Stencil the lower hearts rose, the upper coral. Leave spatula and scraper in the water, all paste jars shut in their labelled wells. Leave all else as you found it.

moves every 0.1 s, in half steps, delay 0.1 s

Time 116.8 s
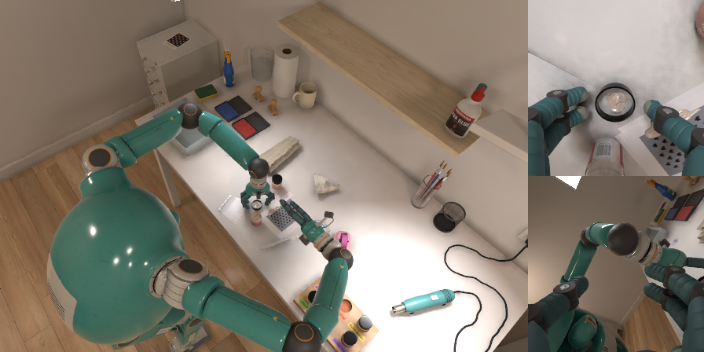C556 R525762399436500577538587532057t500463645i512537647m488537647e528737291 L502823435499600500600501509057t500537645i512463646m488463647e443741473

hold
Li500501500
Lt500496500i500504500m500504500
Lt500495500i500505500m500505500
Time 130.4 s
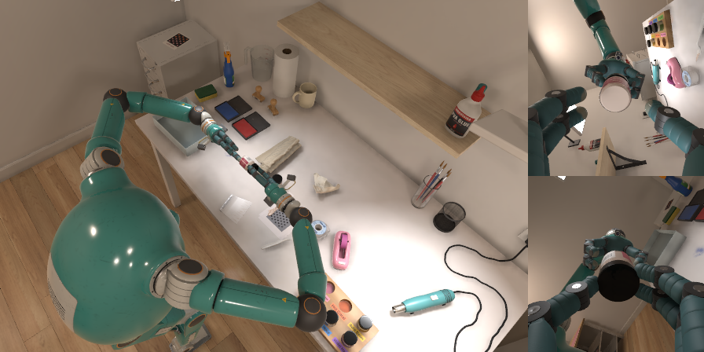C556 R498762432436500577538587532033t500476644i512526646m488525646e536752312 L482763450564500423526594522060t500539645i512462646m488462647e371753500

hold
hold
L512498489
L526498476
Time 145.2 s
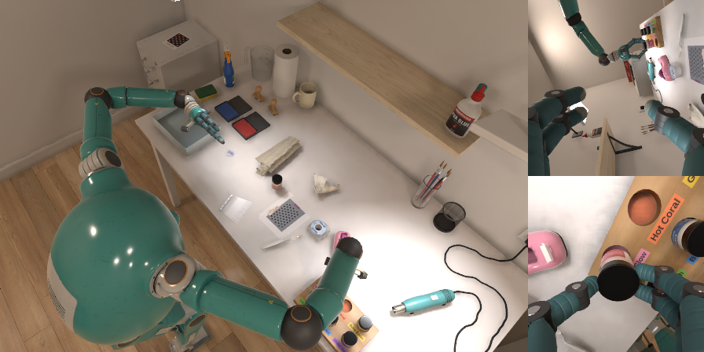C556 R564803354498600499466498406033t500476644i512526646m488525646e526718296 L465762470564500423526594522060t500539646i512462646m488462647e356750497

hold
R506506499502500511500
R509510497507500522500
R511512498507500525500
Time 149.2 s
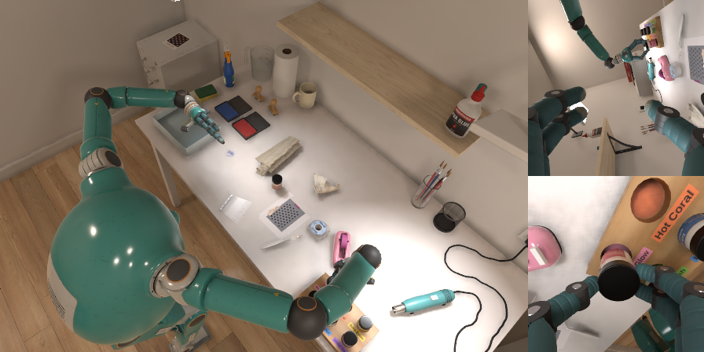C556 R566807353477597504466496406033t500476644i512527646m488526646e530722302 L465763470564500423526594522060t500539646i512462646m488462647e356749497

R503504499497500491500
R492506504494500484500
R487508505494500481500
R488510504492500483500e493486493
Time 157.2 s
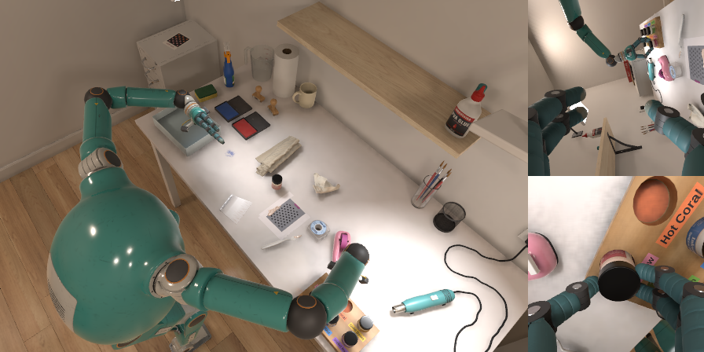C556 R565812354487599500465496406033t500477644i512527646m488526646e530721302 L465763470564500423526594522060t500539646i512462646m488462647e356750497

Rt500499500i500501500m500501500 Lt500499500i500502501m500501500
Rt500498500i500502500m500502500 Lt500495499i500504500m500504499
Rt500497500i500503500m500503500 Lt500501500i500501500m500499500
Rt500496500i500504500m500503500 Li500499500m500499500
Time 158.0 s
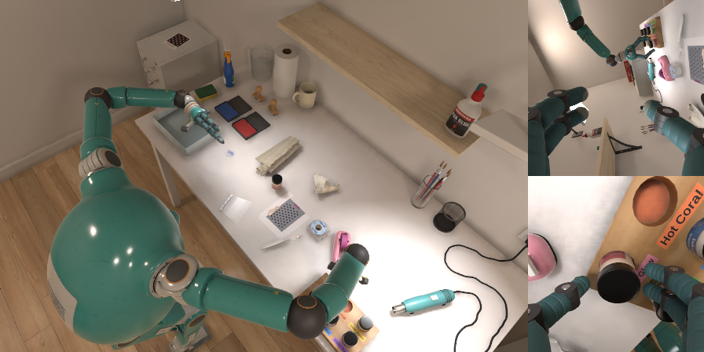C556 R565813354487599500465496406057t500463645i512537647m488537647e530721302 L465762470564500423526594522057t500537645i512464647m488463646e356749497

L503502499501500498500
Rt500499500 L510504500516504491500
L519508496533508484500
L533514494551514475500
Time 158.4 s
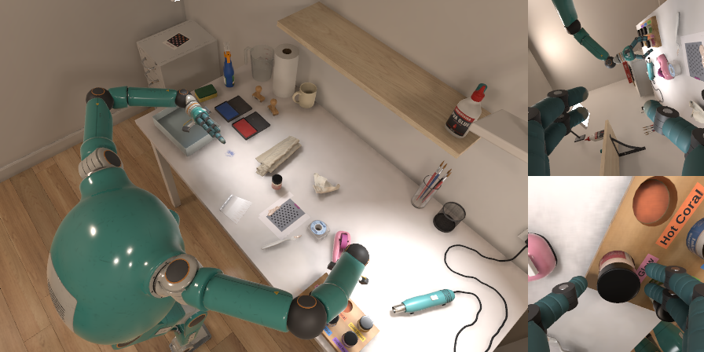C556 R565813354487599500465496406059t500462645i512537646m488537647e530721302 L466763470563504422531591529057t500537645i512464647m488463646e357750497

L544520492567520466500
L551522489580522461500
R500496500 L555524487588524456500
R498476499 L555524487587532455500
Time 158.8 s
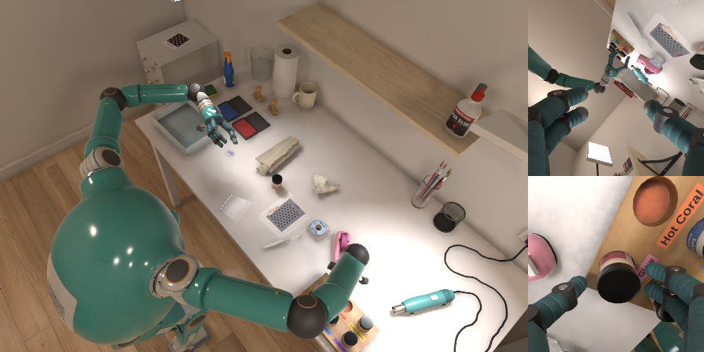C556 R565813354487599500466496406059t500461645i512537646m488537647e530721302 L476768468556530423557553562057t500537645i512464647m488463646e369752499

R499450502502500501500 L555526487584538458500
R495422507505502503500 L557526488582548462500
R487404515510504510500 L557524488579558467500
R469410535526510523500 L558524486575562472500
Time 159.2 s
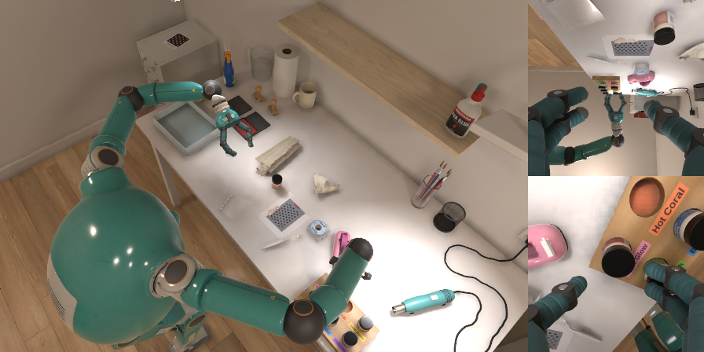C556 R564800355485599503465498407059t500461645i512538646m488538647e528719299 L488774466546560434585492552057t500537645i512464647m488463646e385751500

R451426554542514534500 L558526486571566474500e597476482
R440440566552518541500 L558526486570570475500
R436446572554518545500 L558526486567576480500
R434452576554518549500 L558528486560582487500
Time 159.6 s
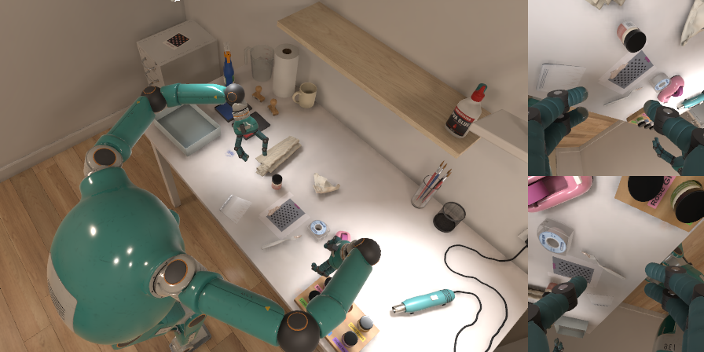C556 R552784368463586536453516413059t500461645i512538646m488538647e525718293 L500780463530583454592461491057t500537645i512464647m488463646e407746496

R434452578553516551500 L558528486552586495500
R434454578550512554500e507510507 L559526485549590500500
R434456576548508557500 L557524484545590505500
R434456576546508556500 L551524486543584505500
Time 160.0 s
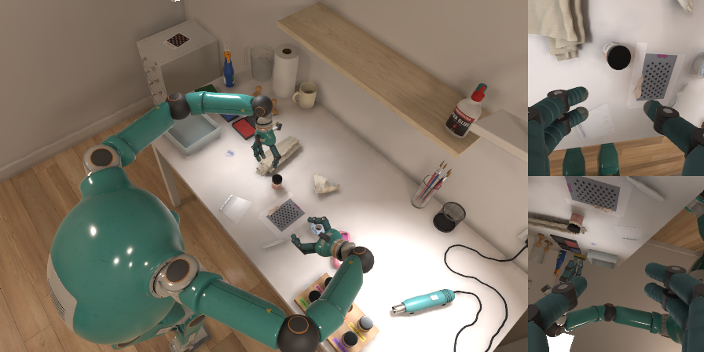C556 R537772385442548566436524427059t500461645i512538646m488538647e525721291 L513787461510597477561476425057t500537645i512464647m488463646e431742484

R440460570543508554500 L544524489538574504500
R452470556534506543500 L530530492527552504500
R467480538523504530500 L516534494513528502500
R484488520511502515500 L506524499506510499500
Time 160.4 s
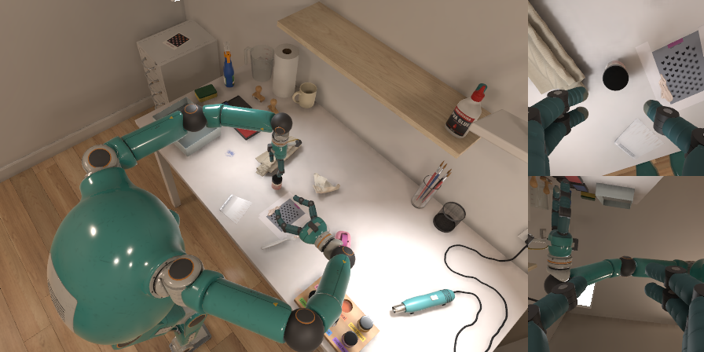C556 R525764399435505576426518436059t500461645i512538646m488538647e529725296 L521793459500600499520499402057t500537645i512464647m488463646e447739468

R493496507504500505500
hold
hold
L503524499
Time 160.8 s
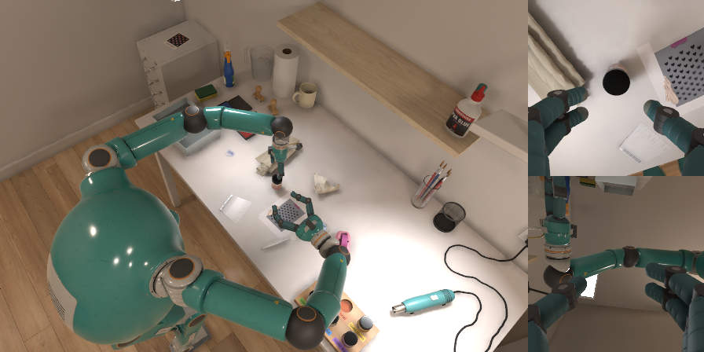C556 R523762401436500577425517437059t500461645i512538646m488538647e529727297 L521795459500600500518500402057t500537645i512464647m488463646e447740467

L504548498
L504562498
L503560499
L500554500
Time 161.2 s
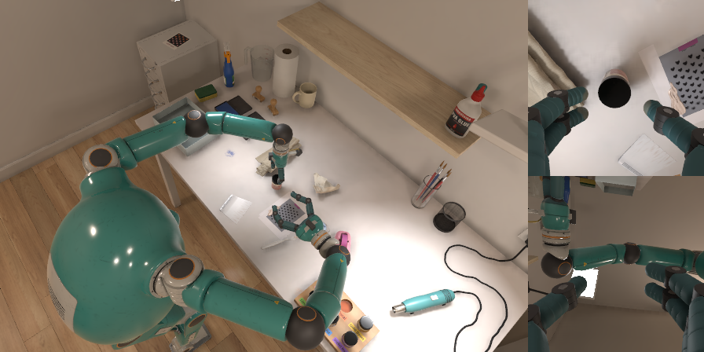C556 R523763401436500577425517437059t500461645i512538646m488538647e529727297 L522805459500600500518500402057t500537645i512464647m488463646e448745466

L500542500
L500524500
hold
hold
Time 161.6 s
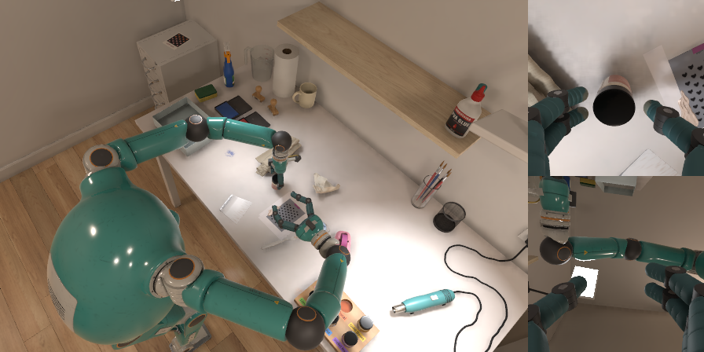C556 R523763401436500577425517437059t500461645i512538646m488538647e529727297 L522813459500600500518500402057t500537645i512464647m488463646e448750466

hold
Lt500495500i500505500m500505500
hold
Lt500495500i500505500m500505500
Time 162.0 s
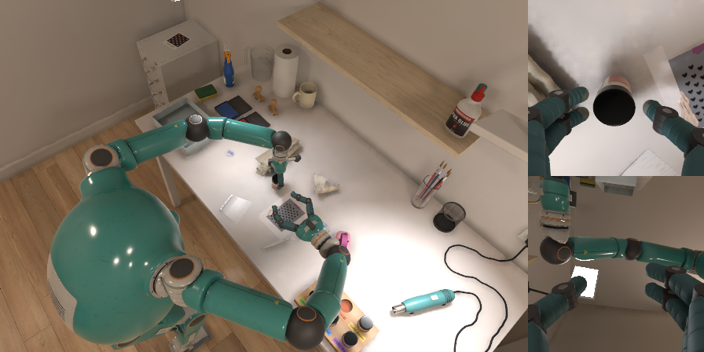C556 R523762401436500577425517437059t500461645i512538646m488538647e529727297 L522813459500600500518500402053t500535645i512466647m488465646e448750466

Lt500495500i500505500m500505500
Lt500495500i500505500m500505500
Lt500495500i500505500m500505500
Lt500495500i500505500m500505500
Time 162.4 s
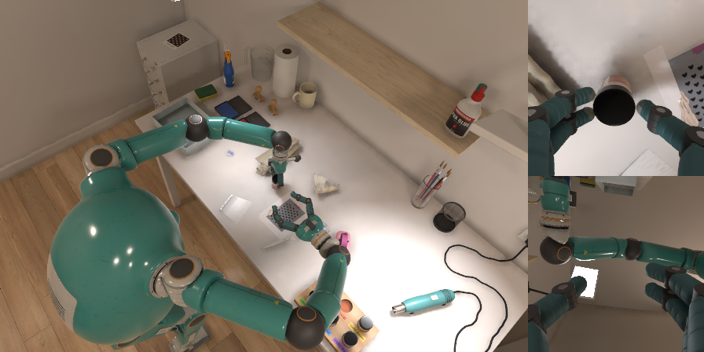C556 R523763401436500577425517437059t500461645i512538646m488538647e529727297 L522813459500600500518500402041t500529645i512472647m488471646e448750466

Lt500495500i500505500m500505500
Lt500499500i500501500m500501500
Lt500488496i500509497m500509497
Lt500476490i500519493m500518494
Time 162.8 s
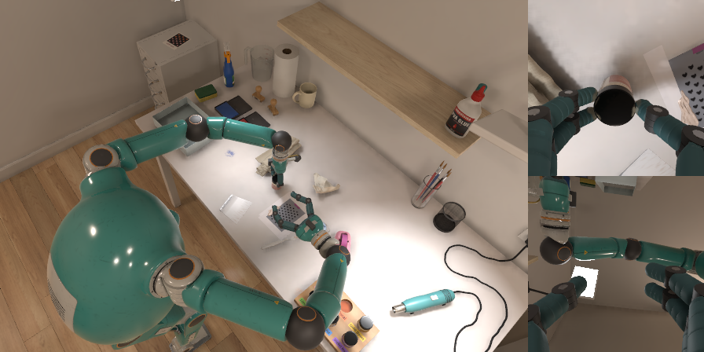C556 R523763401436500577425517437059t500461645i512538646m488538647e529727297 L522812459500600500518500402037t500527646i512474647m488474647e448750466

Lt500467485i500526490m500525491
L501486498t500469486
L501462498m500525491
L498430499497502498500
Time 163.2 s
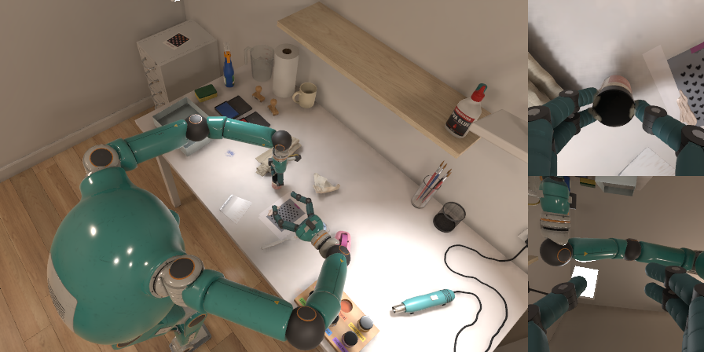C556 R523763401436500577425517437059t500461645i512538646m488538647e529727297 L522810458500600500518500402033t500525644i512475646m488475646e448749466

L494402498493502495500
L482400495483504486500
L465416488467506470500
L451432486455508459500
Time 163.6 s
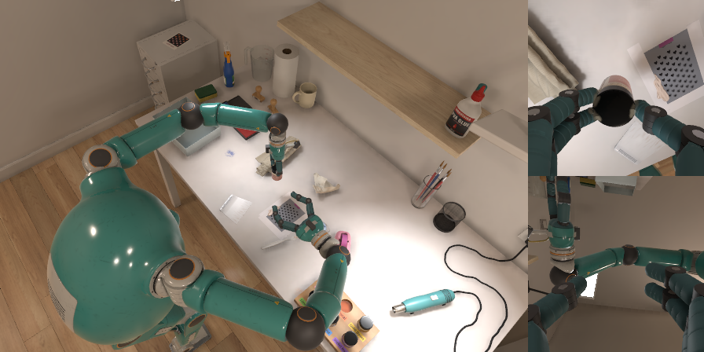C556 R524762400436500577425517437059t500461645i512538646m488538647e529727297 L520793457506600494516493401033t500525644i512475646m488475646e444741472

L440438481446512448500
L430444474435514439500
R491500513501500498500 L424450472432512434500
R476500532503500495500 L427452472434510433500e344590536
